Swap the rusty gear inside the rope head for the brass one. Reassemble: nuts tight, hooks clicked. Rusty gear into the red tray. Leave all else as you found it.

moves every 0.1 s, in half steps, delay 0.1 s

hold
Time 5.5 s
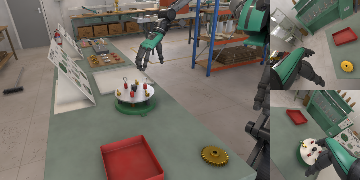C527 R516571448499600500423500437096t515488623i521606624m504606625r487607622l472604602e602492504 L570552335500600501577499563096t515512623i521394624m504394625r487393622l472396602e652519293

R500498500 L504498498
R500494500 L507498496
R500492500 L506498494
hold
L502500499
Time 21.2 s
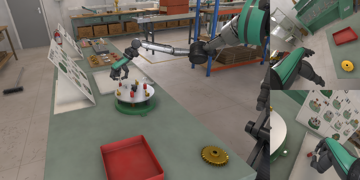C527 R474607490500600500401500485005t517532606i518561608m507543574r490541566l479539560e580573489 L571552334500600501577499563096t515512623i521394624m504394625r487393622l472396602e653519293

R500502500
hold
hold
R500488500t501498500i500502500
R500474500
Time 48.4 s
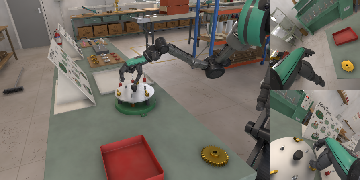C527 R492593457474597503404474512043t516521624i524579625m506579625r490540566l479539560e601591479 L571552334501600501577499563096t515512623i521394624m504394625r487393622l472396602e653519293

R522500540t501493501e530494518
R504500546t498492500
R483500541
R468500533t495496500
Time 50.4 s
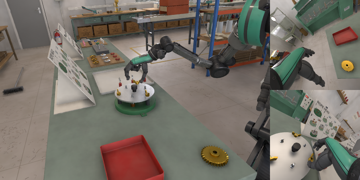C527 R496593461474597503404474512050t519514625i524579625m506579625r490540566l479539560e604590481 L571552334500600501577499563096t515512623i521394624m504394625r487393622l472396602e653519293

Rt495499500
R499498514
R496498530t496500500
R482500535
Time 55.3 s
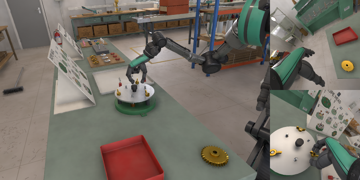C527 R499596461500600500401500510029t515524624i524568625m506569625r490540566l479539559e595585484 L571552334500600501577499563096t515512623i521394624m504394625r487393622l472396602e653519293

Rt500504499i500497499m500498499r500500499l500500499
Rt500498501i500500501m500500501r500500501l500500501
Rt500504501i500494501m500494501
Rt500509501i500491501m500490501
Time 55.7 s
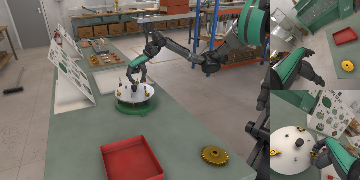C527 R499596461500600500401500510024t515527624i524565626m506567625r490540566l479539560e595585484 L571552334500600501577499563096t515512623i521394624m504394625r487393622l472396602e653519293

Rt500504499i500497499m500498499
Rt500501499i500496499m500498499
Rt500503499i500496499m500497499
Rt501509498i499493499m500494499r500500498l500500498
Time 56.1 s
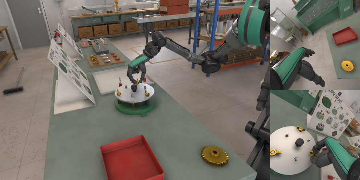C527 R499596461500600500401500510014t515532624i524560625m506562625r490540566l479539560e595585484 L571552334500600501577499563096t515512623i521394624m504394625r487393622l472396602e653519293

Rt501514497i499492498m500493498r500500497l501500497
Rt501510497i499494498r500500497
Rr500500497l501501497
Rr500500497
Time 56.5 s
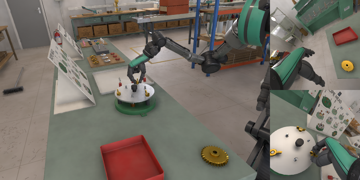C527 R499596461500600500401500510010t515534624i524557625m506561625r490540563l479539557e595585484 L571552334500600501577499563096t515512623i521394624m504394625r487393622l472396602e653519293

Rr500500497l500500498
Rr500500497l500500498
R500496500
R500488500r500501497l500501498
R500476500
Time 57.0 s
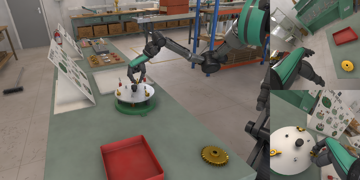C527 R499595461500600500401500510010t515534624i524557625m506560625r490540559l479540554e595585484 L571552334500600501577499563096t515512623i521394624m504394625r487393622l472396602e653519293

R502462499
R496458518i499496499r499501499l500501498
R486464558
R478480594
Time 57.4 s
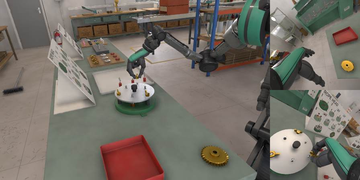C527 R498588463500600500401500510010t515534624i524557625m506560625r490541557l478541552e592584485 L572552334500600501577499563096t515512623i521394624m504394625r487393622l472396602e653519293

R476496606t500510497i499495498r500502499
R474510607t500512497i499494498
R475518605500500500500t501513496m499493497
R477528604t501514496m499492497
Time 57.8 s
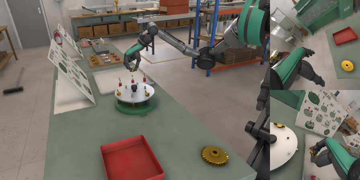C527 R493588485500600500400500510010t515534624i524557625m506560625r490543556l478542551e591581488 L571552334500600501577499563096t515512623i521394624m504394625r487393622l472396602e653519293

R477536601i498494498
R477548597
R478560589
R484568570
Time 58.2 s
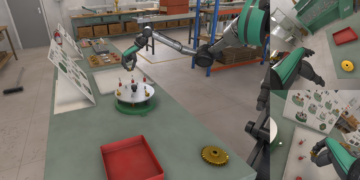C527 R488597505501600499400501510009t515534624i524557625m506560625r490543556l478542551e589578490 L572552334500600501577499563096t515512623i521394624m504394625r487393622l472396602e653519293

R488566545
R495556523
R498540508
R501526502
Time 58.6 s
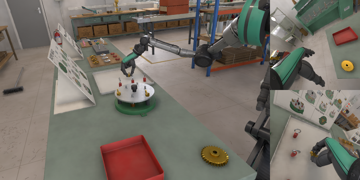C527 R486609513501600499400501510009t515534624i524557625m506560625r490543556l478542551e589578490 L571552334500600501577499563096t515512623i521394624m504394625r487393622l472396602e653519293

R500516500
Rt501507498i499496499m500496498
R499502498t500501500i500499500m500499500
Rt500499500i500501500m500501500
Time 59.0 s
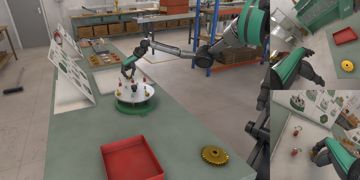C527 R486612513500600500400500510011t515534624i524557626m506561626r490543556l478542551e589579489 L571552334500600501577499563096t515512623i521394624m504394625r487393622l472396602e653519293

Rt500499500i500502500m500502500
Rt500499500i500502500m500502500
Rt500498500i500503500m500503500
Rt500495500i500507500m500505500r500499502l500499501
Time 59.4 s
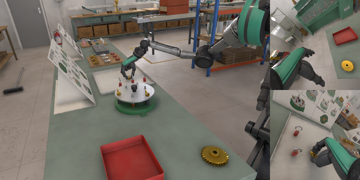C527 R486612513500600500400500510014t514532624i524560626m506563626r490543556l478542551e589579489 L571552334500600501577499563096t515512623i521394624m504394625r487393622l472396602e653519293

Rm500503500r500498506l501498505
Rr500499504l500499504
Rr500497504l501498504
Rr500498504l500499504
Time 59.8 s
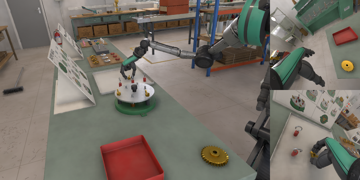C527 R486612513500600500400500510024t514527624i524566626m506566626r490541561l478540555e589579489 L571552334500600501577499563096t515512623i521394624m504394625r487393622l472396602e653519293

Rm501500500l501499504
hold
Rr500501502
hold
R500494500t501498500i500502500m500502500
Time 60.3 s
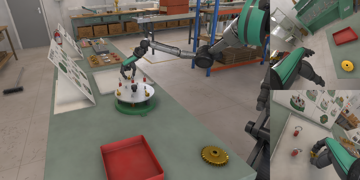C527 R486612513500600500400500510024t514527624i524566626m507566626r490540565l479539559e589579489 L571552334500600501577499563096t515512623i521394624m504394625r487393622l472396602e653519293

R500480500
R502460499
R502442499e497482515
R499434485499498503500t500496500i500504500m500504500
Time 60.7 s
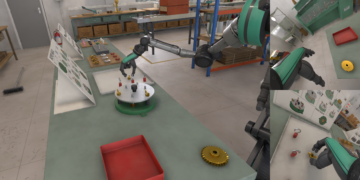C527 R486607513500600500400500510028t515525624i524568626m507568626r490540566l479539559e589578489 L571552334500600501577499563096t515512623i521394624m504394625r487393622l472396602e653519293

R491434450500494509500t500491500i500509500m500509500
R484446420499492512500t500490500i500510500m500510500
R483454409499492512500
R481462410500494509500
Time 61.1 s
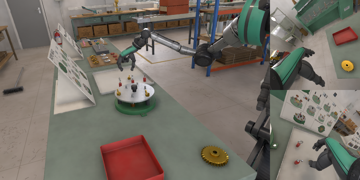C527 R483594500493600500400493505047t515516624i524578626m507578626r490540566l479539559e588578489 L572552334501600501577499563096t515512623i521394624m504394625r487393622l472396602e653519293

R481468410499494507500
R480472408499494507500
R482474408499496507500
R482478408498496505500
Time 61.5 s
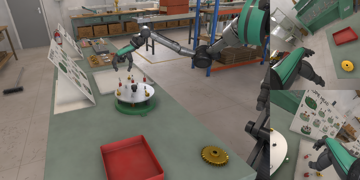C527 R479588481488599500401488502049t515515624i524579626m507579626r490540566l479539559e585579487 L571552334500600501577499563096t515512623i521394624m504394625r487393622l472396602e653519293

R482480408498496505500
R480484408499494507500
R479486407499494507500
R481488406499494507500
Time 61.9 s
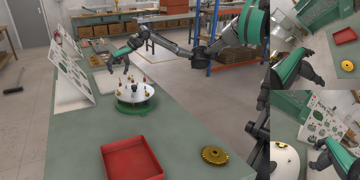C527 R475584462484599500401484499049t515515624i524579626m507579626r490540566l479539559e580578483 L571552334500600501577499563096t515512623i521394624m504394625r487393622l472396602e653519293

R481488406500494509500
R483494409499494510500
R484502420498492513500
R487510443499492512500
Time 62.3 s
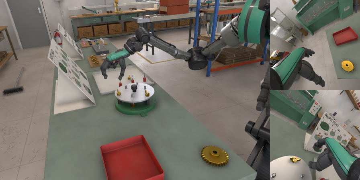C527 R471583444477597499403477494049t515515624i524579626m507579626r490540566l479539559e575578478 L571552334500600501577499563096t515512623i521394624m504394625r487393622l472396602e653519293

R488516474499496507500
R490518499
R492516507
R496510505
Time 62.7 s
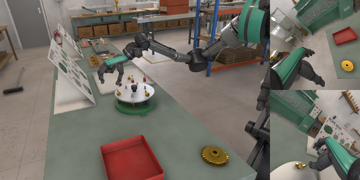C527 R469586441474597498404474493049t515515624i524579626m507579626r490540566l479539559e575579477 L571552334500600501577499563096t515512623i521394624m504394625r487393622l472396602e653519293

hold
R500500500
hold
hold
R487508473
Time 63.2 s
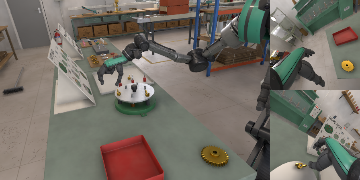C527 R468587441474597498404474493049t515515624i524579626m507579626r490540566l479539559e575579477 L571552334500600501577499563096t515512623i521394624m504394625r487393622l472396602e653519293

R477516449e471494477
R480520454
R492522481
R500522496
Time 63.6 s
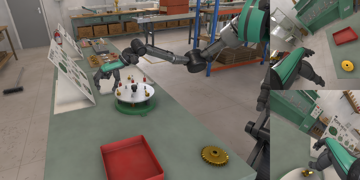C527 R465590434474597498404474493049t515515624i524579626m507579626r490540566l479539559e572579473 L571552334501600501577499563096t515512623i521394624m504394625r487393622l472396602e653519293

R505522497
R513514486
R523506479
R530500484
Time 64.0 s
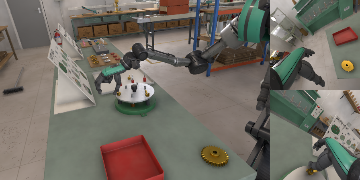C527 R467594431474597498404474493049t515515624i524579626m507579626r490540566l479539559e574581473 L571552334500600501577499563096t515512623i521394624m504394625r487393622l472396602e653519293

R536500494
R533500507
R529500516t500496500
R521500527t499496500
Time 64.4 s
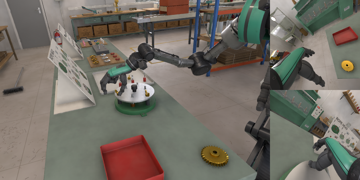C527 R473594431474596498404474493047t516517624i524579626m507579626r490540566l479539559e577583474 L571552334500600501577499563096t515512623i521394624m504394625r487393622l472396602e653519293

R514500534t498496500
R499498539t497497500
R483498541
R467498532
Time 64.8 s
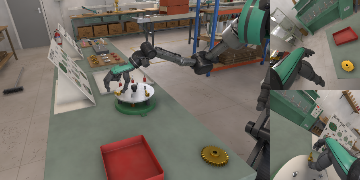C527 R474594439474597498404474493052t517512624i524579626m507579626r490540566l479539559e581583478 L572552334500600501577499563096t515512623i521394624m504394625r487393622l472396602e653519293

R457498517t497500500
R456498494t497502500
R461498478t497504500
R476498463t499505500
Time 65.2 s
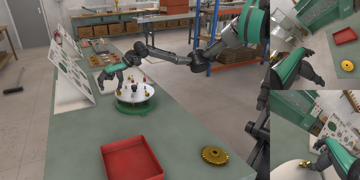C527 R467594440475597498404475493055t513509624i524579626m507579626r490540566l479539559e577581477 L572552334500600501577499563096t515512623i521394624m504394625r487393622l472396602e653519293

R494498455t501506500
R515500456t503506500
R530498463t505505500
R543500479t507503500
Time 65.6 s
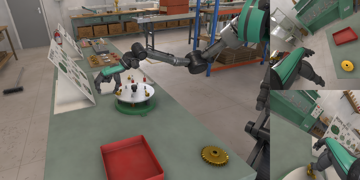C527 R466593432474597498404474492049t509515624i524579626m507579626r490540566l479539559e573580473 L571552334500600500577499563096t515512623i521394624m504394625r487393622l472396602e652519293

R548502497t508500500
R543502520t505496500
R529500537t503495501
R509500545t500494501
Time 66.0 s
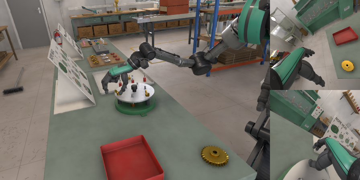C527 R475593434474596498404474493045t519519624i524579626m507579626r490540566l479539559e580583476 L572552334500600501577499563096t515512623i521394624m504394625r487393622l472396602e653519293

R491500546t498494501
R473500538t496495500
R460500522t494496500e477480503
R455498501t494500500
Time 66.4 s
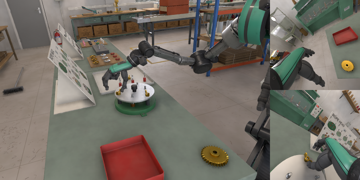C527 R471594441474597498404474493054t518510625i524579626m507579626r490540566l479539559e579581478 L572552334500600501577499563096t515512623i521394624m504394625r487393622l472396602e653519293

R457498484t495503500
R470500466t497506500
R485498456t499507500
R507498455t502507500
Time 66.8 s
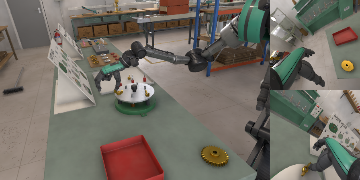C527 R464593436475597498404474493053t510511624i524579626m507579626r490540566l479539559e573579474 L571552334500600501577499563096t515512623i521394624m504394625r487393622l472396602e653519293

R526498461t504506500
R542500473t506504500
R547502490t507501500
R544502515t505497500
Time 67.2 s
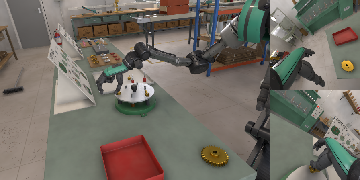C527 R471593430474596498404474492043t514521624i524579626m507579626r490540566l479539559e576581474 L571552334500600501577499563096t515512623i521394624m504394625r487393622l472396602e653519293

R535502531t503494500
R518502542t501493500
R498500547t499493500
R476498540t497494501
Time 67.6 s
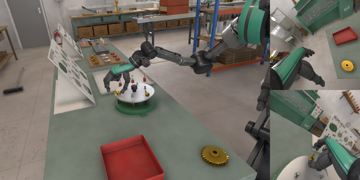C527 R475593436474597498404474493047t519517624i524579626m507579626r490540566l479539559e581583478 L572552334500600501577499563096t515512623i521394624m504394625r487393622l472396602e653519293

R462498527t496495501
R455498509t495498500
R456500490t495502500
R466500471t496505500
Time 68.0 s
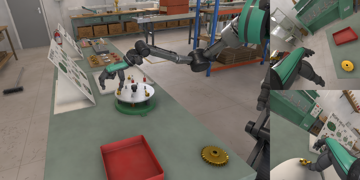C527 R468593441475597498404475493057t516507624i524579626m507579626r490540566l479539559e578580478 L572552334500600501577499563096t515512623i521394624m504394625r487393622l472396602e653519293

R480498459t498507500
R502498453t501508500
R520498457t504508500
R537500468t506506500
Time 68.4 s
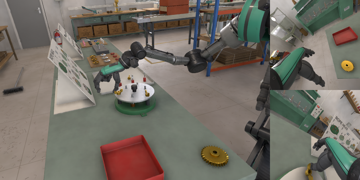C527 R466593433474597498404474492049t509515624i524579626m507579626r490540566l479539559e573580473 L571552334500600500577499563096t515512623i521394624m504394625r487393622l472396602e653519293

R546500484t507503500
R547502507t506498501
R540502524t504495501
R523502531t502494501e523500526
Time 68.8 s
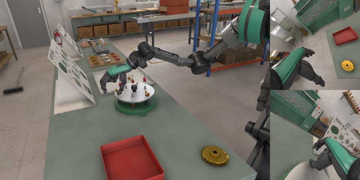C527 R473593431474596498404474492043t517521624i524579626m507579626r490540566l479539559e577582475 L571552334501600501577499563096t515512623i521394624m504394625r487393622l472396602e653519293

R508502527t500493500
R501498518t498494500
Rt496495500
R501500502
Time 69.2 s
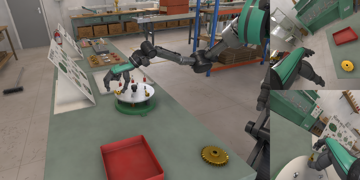C527 R475593436474597498404474493050t519514625i524579626m507579626r490540566l479539559e581582479 L571552334500600501577499563096t515512623i521394624m504394625r487393622l472396602e653519293

Rt495497500
Rt495498500
R495500512t495499500
R489500526
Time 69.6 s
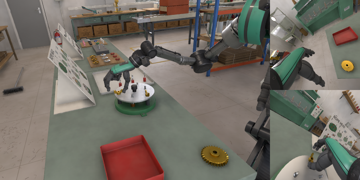C527 R475593436474597498404474493052t516512625i524579626m507579626r490540566l479539559e581582479 L572552334500600501577499563096t515512623i521394624m504394625r487393622l472396602e653519293

R479498532t496501499
R468498524t496502499
R459496508t497504499
R458498489t498505500
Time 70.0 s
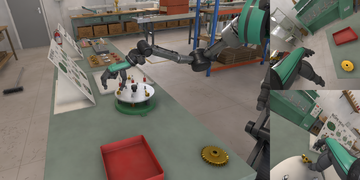C527 R469593441474597498404474493054t512510624i524579626m507579626r490540566l479539559e578580479 L572552334500600501577499563096t515512623i521394624m504394625r487393622l472396602e653519293

R466498471t500506500
R479498461t501506500
R498500458t503506500
R516500457t504505500
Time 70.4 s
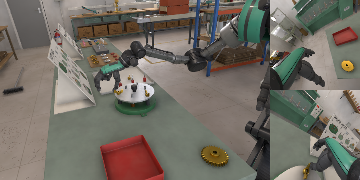C527 R464593435474597498404474492049t510515624i524579626m507579626r490540566l479539559e572578475 L571552334500600501577499563096t515512623i521394624m504394625r487393622l472396602e653519293

R530500468t506503501
R541500480t506500501
R546502500t506496501
R544502517t504494501
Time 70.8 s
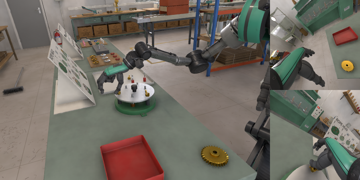C527 R470592430474597498404474492043t515521624i524579626m507579626r490540566l479539559e574580474 L571552334501600501577499563096t515512623i521394624m504394625r487393622l472396602e653519293

R529500532t501495500
R513500541t498497500
R493500542
R479500536
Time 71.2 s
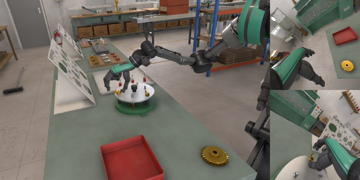C527 R475593437474596498404474493050t516515625i524579626m507579626r490540566l479539559e581582479 L572552334500600501577499563096t515512623i521394624m504394625r487393622l472396602e653519293

R465500524
R457498509
R459498492
R466498475
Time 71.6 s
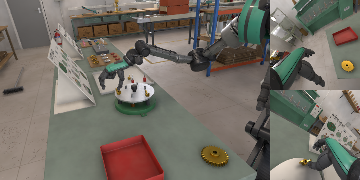C527 R467593440474597498404474493050t515514625i524579626m507579626r490540566l479539559e576579478 L571552334500600501577499563096t515512623i521394624m504394625r487393622l472396602e653519293

R480498463
R495500457
R515500460
R530500468
